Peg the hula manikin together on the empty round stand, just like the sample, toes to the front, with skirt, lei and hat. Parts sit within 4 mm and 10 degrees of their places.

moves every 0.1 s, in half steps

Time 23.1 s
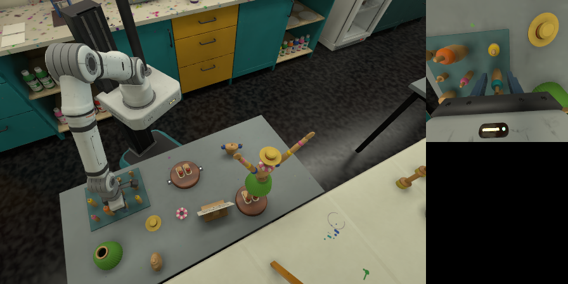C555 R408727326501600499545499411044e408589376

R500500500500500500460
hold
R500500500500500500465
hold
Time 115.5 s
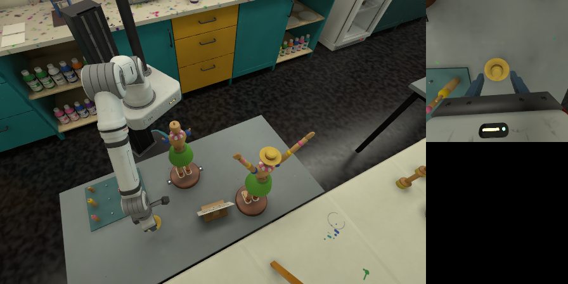C555 R439730311500600500550500413059e426601370

R501538502
R498520501
R498508501
hold
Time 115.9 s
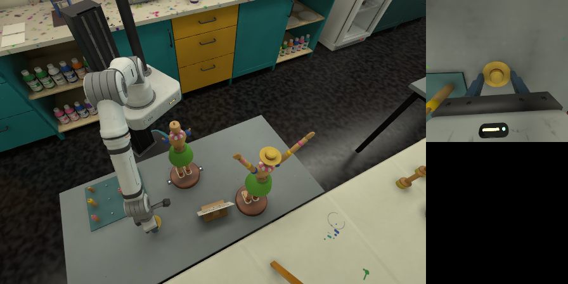C555 R439735311501600499549499413059e427604368

hold
R500498500500500500460
R500498500500500500460
R500500500500500500460
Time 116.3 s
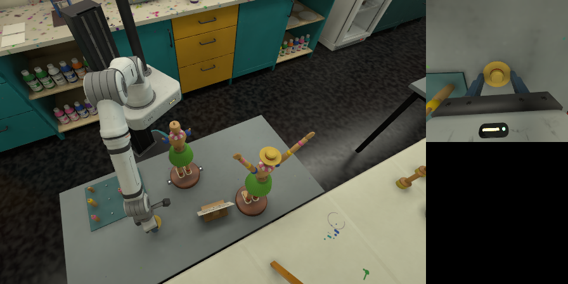C555 R439735311501600499549499413059e427604368

R500500500500500500460
R500500500500500500460
R500498500500500500464
hold
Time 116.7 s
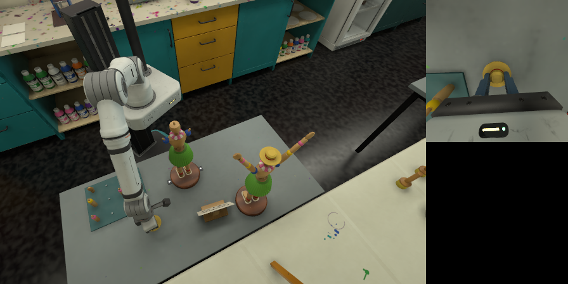C555 R439735311501600499549499413030e427604368

hold
R500496500
R501478502
R501452504
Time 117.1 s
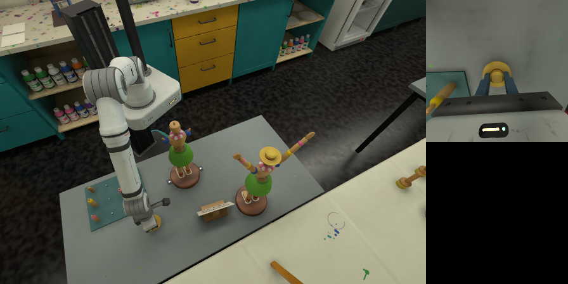C555 R440732311501600499549499413030e427602369

R507422515
R513400526
R520390538501502502500
R523388546
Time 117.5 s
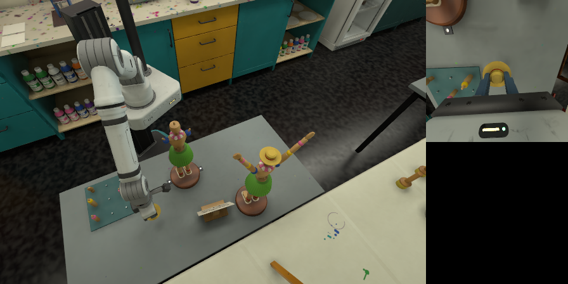C555 R442713316500600499549499413030e426588379

R525390549
R528390549
R529390551
R531390549500502500500
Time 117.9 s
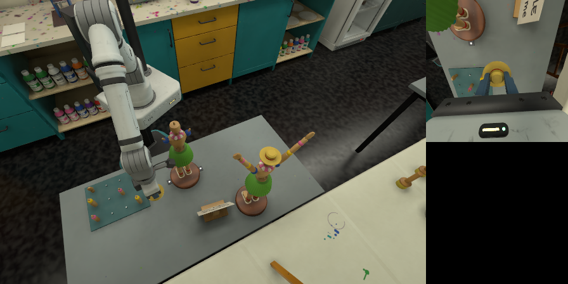C555 R449686328500600499549499413030e426572396

R531390549
R531390549503502500500
R533392548
R531392547
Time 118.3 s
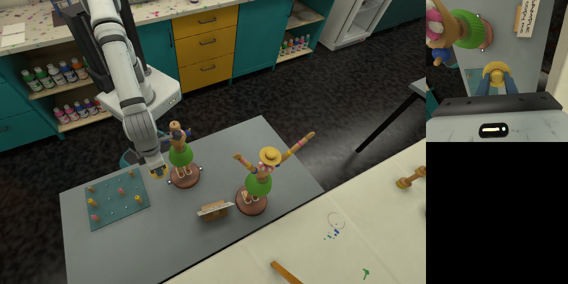C555 R456662339500600499547499412030e424562413

R534390550
R533392553502502499500
R534398560
R535408567501502502500
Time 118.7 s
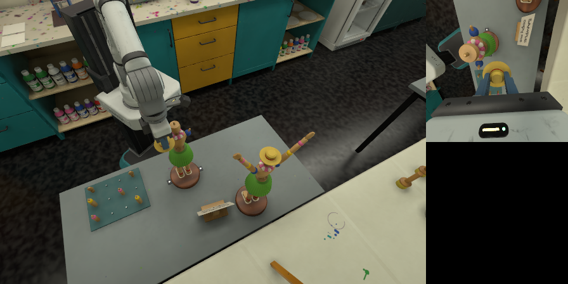C555 R462642350500600499547499412030e420556429

R530432568
R524460560
R513484536502500499500
R504496512
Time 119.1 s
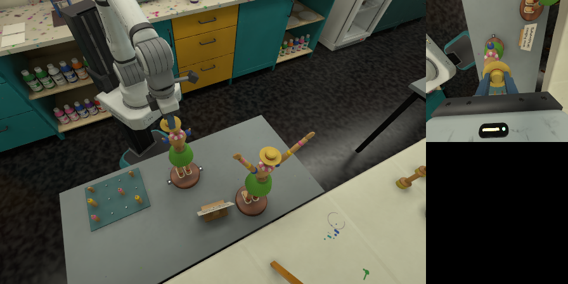C555 R467632362500600499546500411030e417554438

hold
hold
R503502510
R506504521499500498500
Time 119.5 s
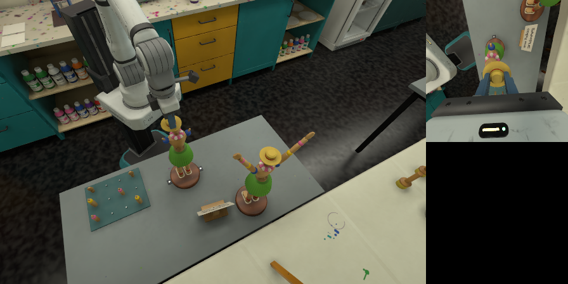C555 R467632363500600500546500411030e417554438

R507506525
R506508523
R504510512
R502510506
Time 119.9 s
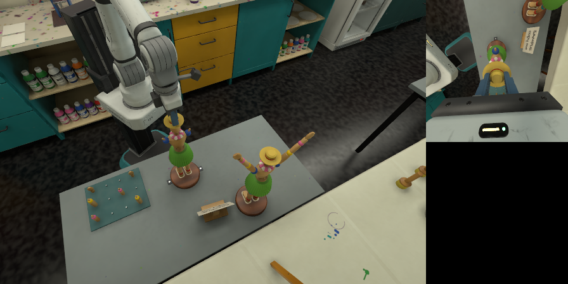C555 R468634367500600499546499411030e416553441

R500512503
R500514500
R499514498
R500514500
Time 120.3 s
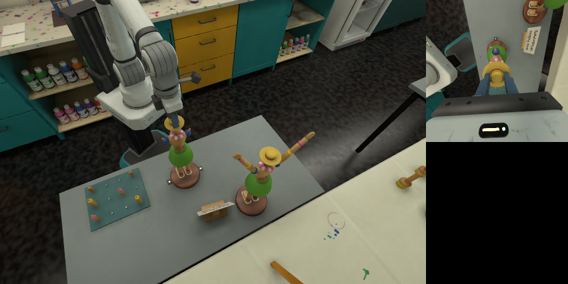C555 R468637367501600499546499411030e416553441

R500512500
R500510500
hold
hold
hold
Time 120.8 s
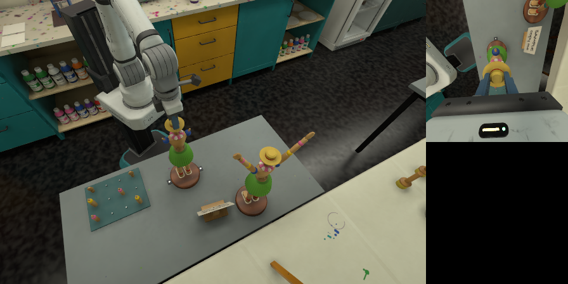C555 R468639367501600499546499411030e417553440

R500500500500500500517
hold
hold
hold
R500500500
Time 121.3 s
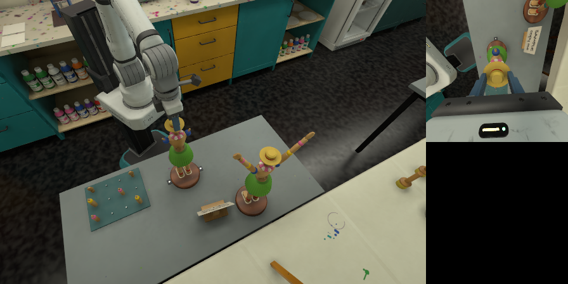C555 R468639367501600499546499411047e417553440

hold
R500496500
R496480498
R488466494
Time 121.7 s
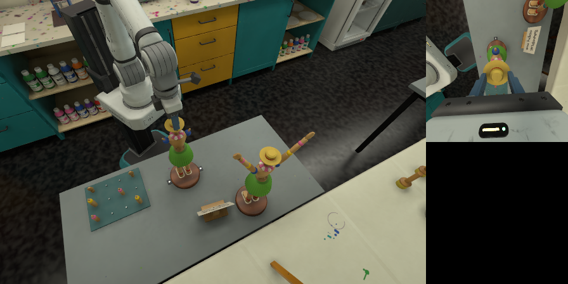C555 R468636367501600499546499411047e416553441

R461484482
R434518468
R414546458
R404560458
